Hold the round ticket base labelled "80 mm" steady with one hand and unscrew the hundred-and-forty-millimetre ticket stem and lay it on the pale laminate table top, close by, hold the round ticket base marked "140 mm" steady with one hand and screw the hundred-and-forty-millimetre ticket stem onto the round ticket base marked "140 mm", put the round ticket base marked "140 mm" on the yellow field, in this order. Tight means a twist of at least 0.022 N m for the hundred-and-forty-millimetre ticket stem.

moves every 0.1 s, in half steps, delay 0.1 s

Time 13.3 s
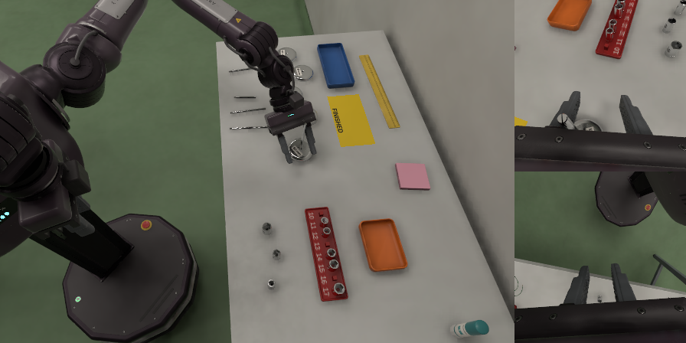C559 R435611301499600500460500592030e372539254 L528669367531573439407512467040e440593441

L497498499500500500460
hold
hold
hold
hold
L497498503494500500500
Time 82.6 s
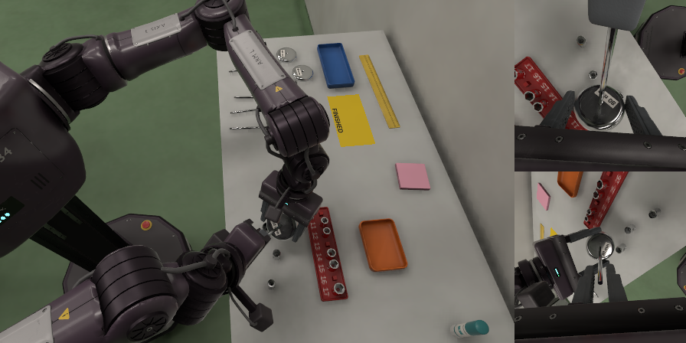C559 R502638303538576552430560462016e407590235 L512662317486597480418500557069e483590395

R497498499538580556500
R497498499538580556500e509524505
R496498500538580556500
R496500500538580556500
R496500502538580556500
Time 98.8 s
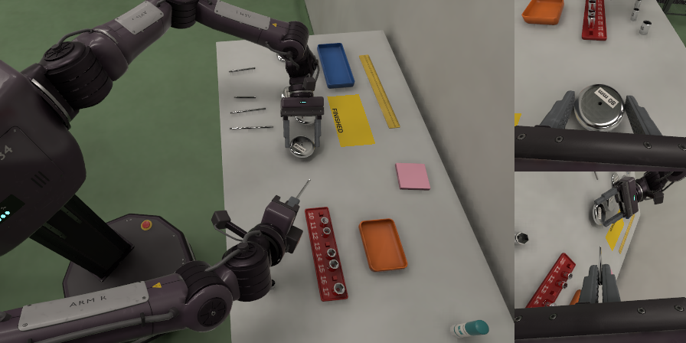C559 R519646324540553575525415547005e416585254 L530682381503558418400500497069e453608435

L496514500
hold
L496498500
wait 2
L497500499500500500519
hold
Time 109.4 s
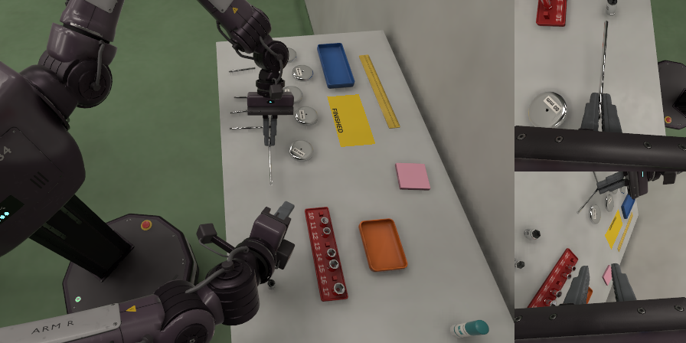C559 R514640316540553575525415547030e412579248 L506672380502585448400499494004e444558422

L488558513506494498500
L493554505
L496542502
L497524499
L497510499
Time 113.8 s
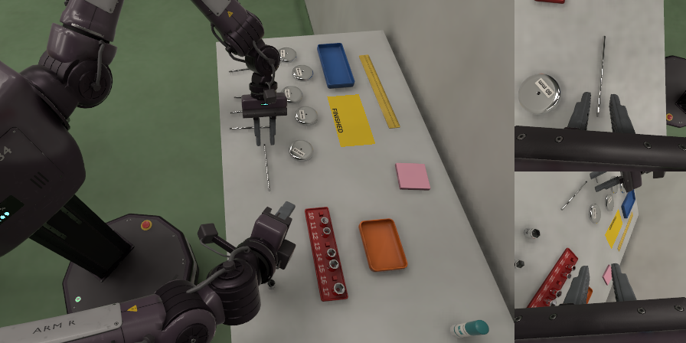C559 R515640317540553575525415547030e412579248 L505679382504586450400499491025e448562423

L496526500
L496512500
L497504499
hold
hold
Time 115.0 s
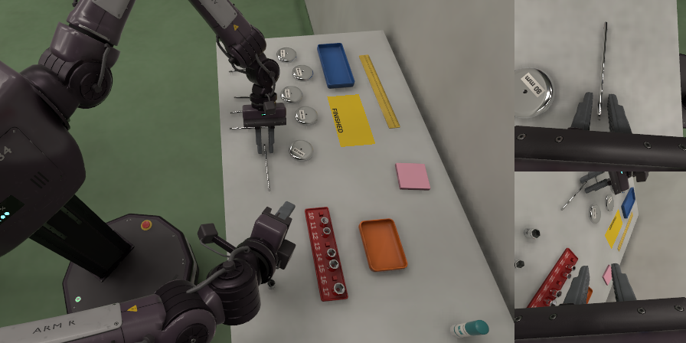C559 R514640317540553575525415547030e412579248 L505685381504586450400500492006e450564423

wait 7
L498498501
hold
hold
hold
L498476501
L499452498
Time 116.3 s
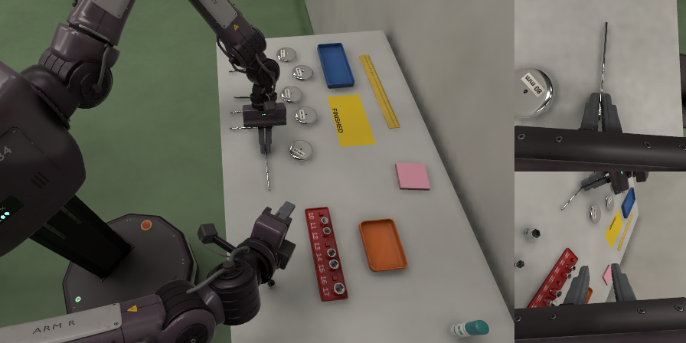C559 R514640317540553575525415547030e412579248 L505684382504586450400500492005e449563423

L505432485496506500500
L514428471488512503500
L527446456483520505500
L536468446477526507500
L539480443475526508500
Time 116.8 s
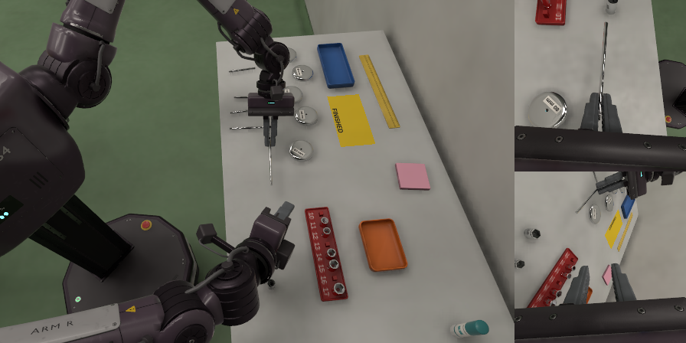C559 R514640316540553575525415547030e412580248 L510669374495581442400497504005e450563422

L538480441474526506500
L536478440474526504500
L534478441473526503500
L534478445473522503500
R497498499 L533480450476520504500
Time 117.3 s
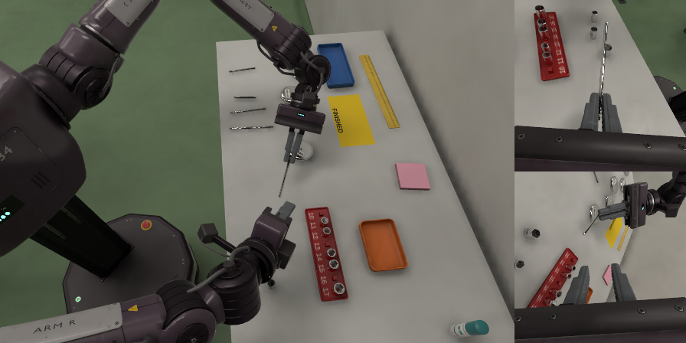C559 R514640316540553575525415547030e412579248 L521664358473564428405495530005e465579420

L530480451477518503500
L526480453477518503500
L520478455479516502500
L504478462487508501500
L490476470
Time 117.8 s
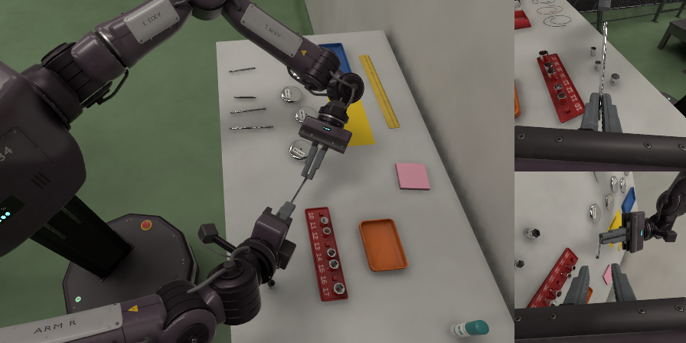C559 R515640316540553575525415547030e412579248 L529659345459548422412499547005e474591413

L486482482497500499500
hold
L496498500
hold
R499500503500500500488
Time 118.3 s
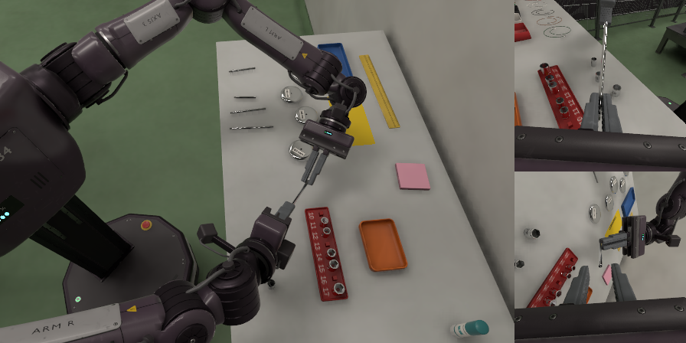C559 R515640316540553575525415547030e412579248 L528657342459546422412500547005e474590414

R500506511
R504512520
R508516525
R511516526
R510516524
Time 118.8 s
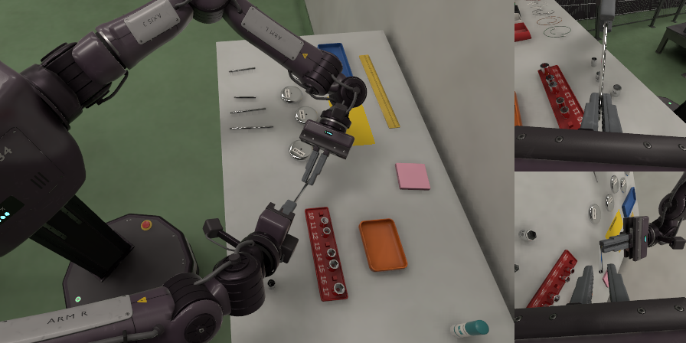C559 R517643321539553575525415547018e415583252 L528657342459547422412500547005e474590414

R507514521500500500500
R503506512
hold
R496498500
R496498500500500500482
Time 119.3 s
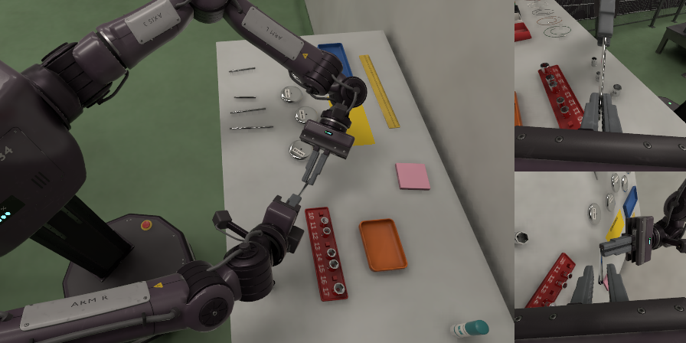C559 R519646325539553575525415547018e417585254 L528657342459547422412500547005e474590414

hold
hold
hold
hold
hold
hold
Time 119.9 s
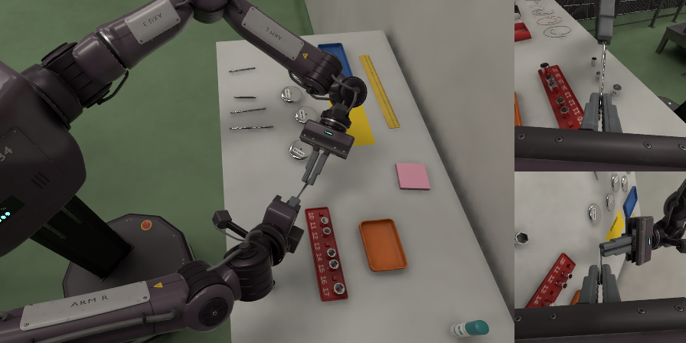C559 R519646325539553575525415547005e417585254 L528657342458546422412500547005e474590414

hold
L496496500500500500519
hold
hold
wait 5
L498492505
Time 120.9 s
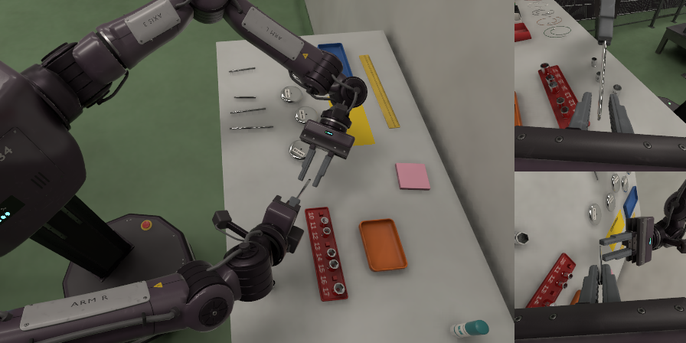C559 R519646325539553575525416547005e417585254 L528657342458546422412500547024e474590413

L508472525
L515458546502498499500
L506474556504490498500
R492498501497500499500 L494496559504482498500
R480494504494498496500 L488506565506478500500
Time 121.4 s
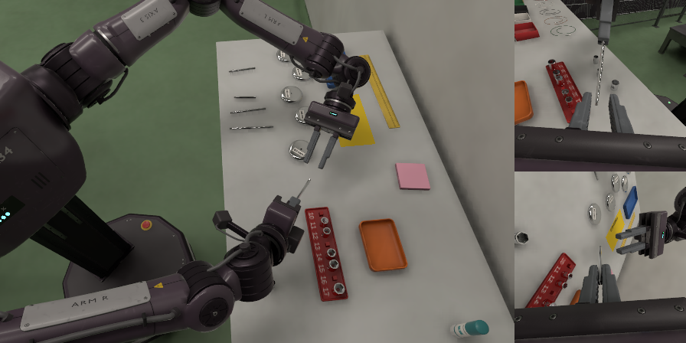C559 R519646325539554575525416548005e416585254 L531652353465548420408499540024e469587419

R469490504490498491500 L489506572509476501500
R458488504485496489500 L487508574508474499540
R447486507480494489500 L486510577508472499540
R438486508477494486500 L488510581509470501540e458484528
R433484510473494483500 L489510589509468501540e458482524
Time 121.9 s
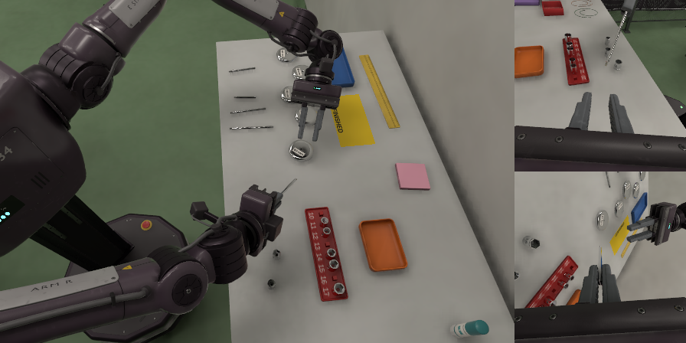C559 R507643327542561567514422562005e410569255 L529655374487554417401498514035e456582429

R428482510472494484500 L488512596506466500540
R427482511472494484500 L487514599506466500540
R431482511472492484500 L487514600506464500528
R442486507477494486500 L489514600504464500500
R454490504483496490500 L490512597502464499500
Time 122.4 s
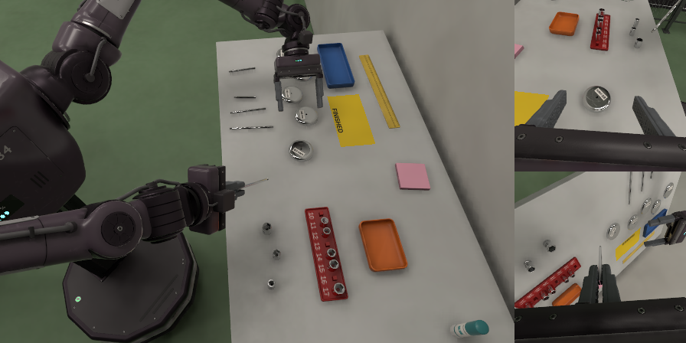C559 R489639330549570552500440580005e397550263 L527659402515559420402498480092e442579436

R475494502 L492512596502464499500
R492498501497498499500 L492516590502464499500
L501532566502466499500
L512548539501468497500
L519552505501474497500
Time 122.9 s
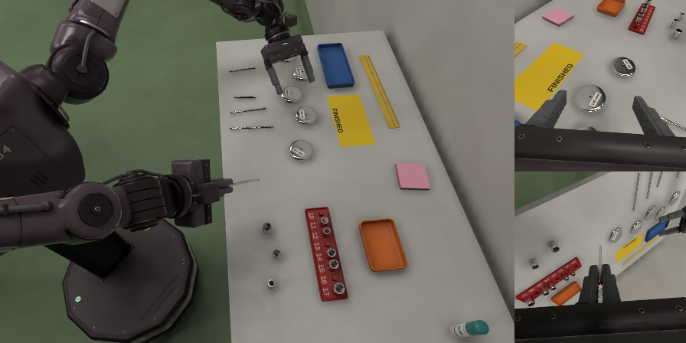C559 R486638331550571550497444583005e395547264 L528667423541559430414499449092e434583441

L517544484499482498500
L509524485
L501506493
hold
hold
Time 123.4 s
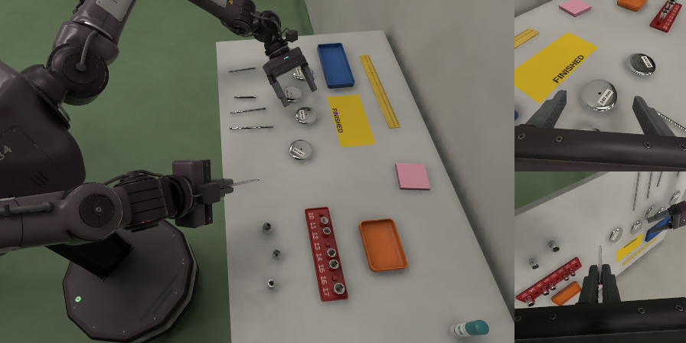C559 R486638331550571550497444582005e394547264 L531673420546559434418500443092e436585441

R497498499
L497498499500500500496
L502510490
L512528478
L520536470502500499500
L521534472
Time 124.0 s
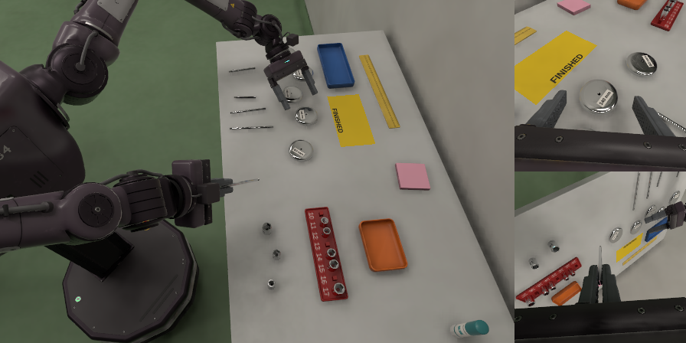C559 R486638331550571550497444582005e395547264 L533677417546559433418500443088e440589440

L514528477
L508520482
L504510488
hold
hold
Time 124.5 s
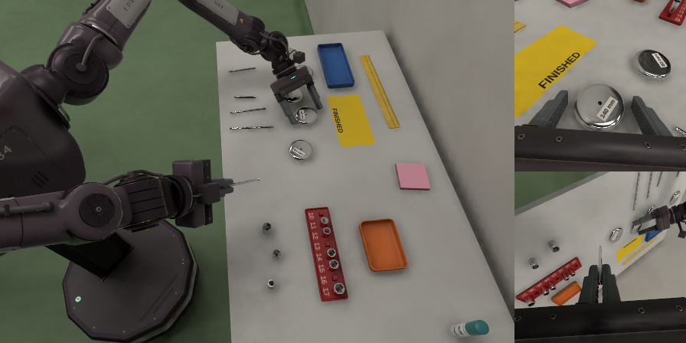C559 R486638331550571550497444582005e394547264 L537684412546559434418500443088e443592440

L497498499500500500460
L497498499500500500460
L498498501500500500460
L498496501
L497496499500500500460
L497496499499500498460
L497496499499500498490
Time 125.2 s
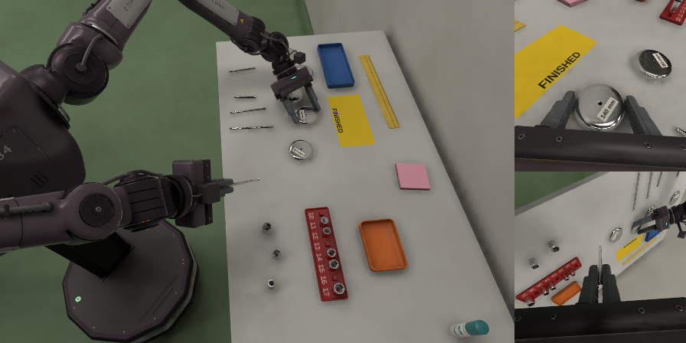C559 R486638331550571550497444582005e395547264 L537684412546559434418500443069e443592440

L497498499500500500490
L497498499500500500490
hold
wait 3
L497474499
L497452497502500499500
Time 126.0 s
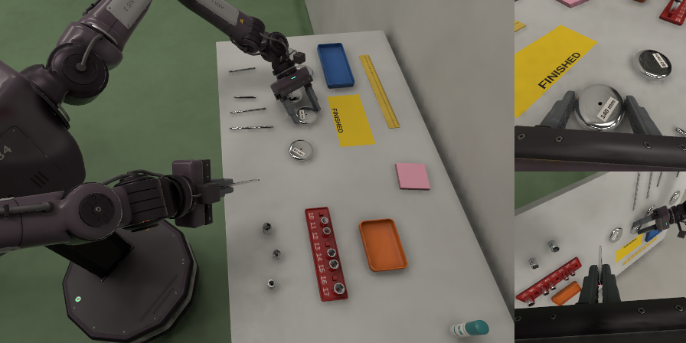C559 R486638331550571550497444582005e394547264 L537682412546559434418500443069e443591440

L489438485508508499500e477464501
L481438471514516498500
L479454459518520497500
L476478453523524497500
L478490451524526496500
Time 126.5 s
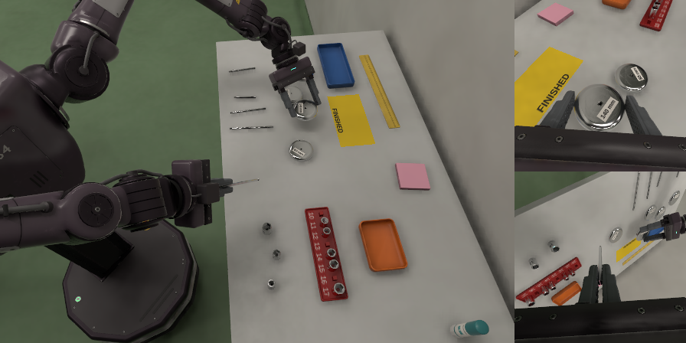C559 R486638331550571550497444582005e395547264 L533670404538568437411509456069e439579438

L475492450524526496500
L473490451524528496500
L474488452524528496500
L476490452524526496500
L475490450523528499500
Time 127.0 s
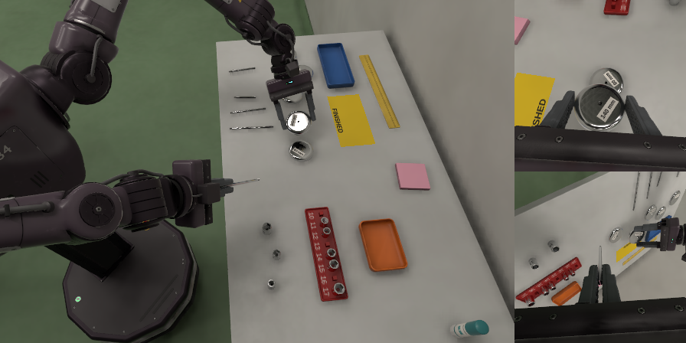C559 R486638331550571550497444582005e395547264 L526669391526580447403520484069e441568431

L473490451522528500500
L474490452522528500500
L474488452522530500500
L473488451520532501500
L473488451518532501500
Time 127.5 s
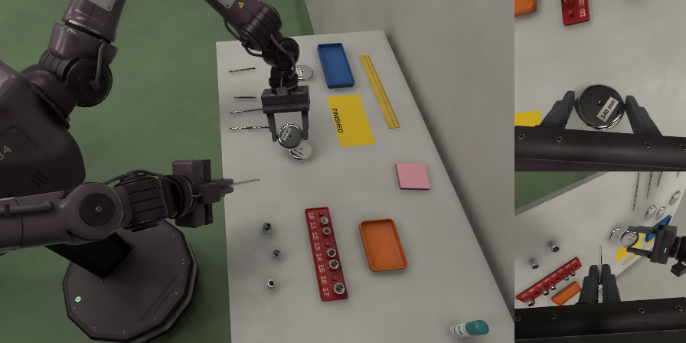C559 R486638331550571550497444582005e395547265 L520667377512590459403520516069e446560422

L476488452516530502500
L476488452517530504500
L474488452517532504500e529484455
L474488452517532504500e530494464
L474488452515532505500e531502470
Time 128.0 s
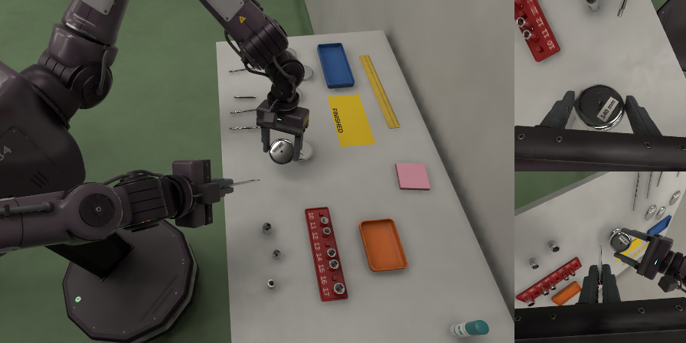C559 R486638331550571550497444582005e395547265 L513665364499596473413512547069e453554411

L475488454515532505500e533504469
L475488454515532505500e534506467
L469490450513528505500e533510471
L462494449510520504500e525506472
L463496457505510502500e516502481
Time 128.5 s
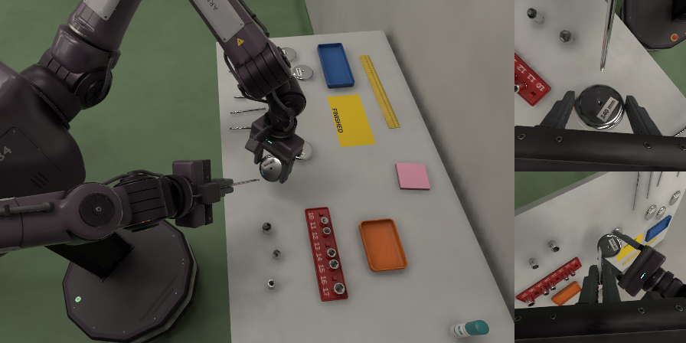C559 R486638331550571550497444582005e394547265 L505663351489599488428501570069e460555403

L470496469502504499500e511506495
L483498485e507508501
L492498497
hold
hold
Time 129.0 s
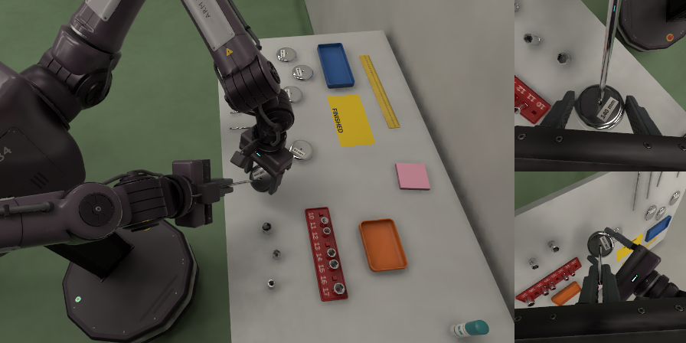C559 R486638331550571550497444583005e394547265 L502663347489599489430500571069e461556403

R501502502
R503506507
R503506507
R502504506499502498500
hold
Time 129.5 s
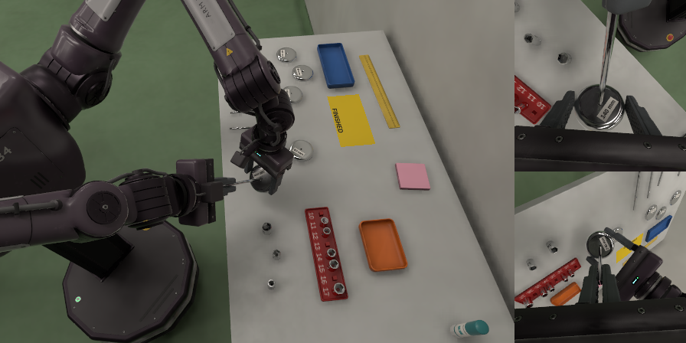C559 R488640332550571550497444583005e396549266 L502663347489599489430500571069e461556403

R496502502
hold
hold
hold
R498498501523532523500
R498498501546564548500
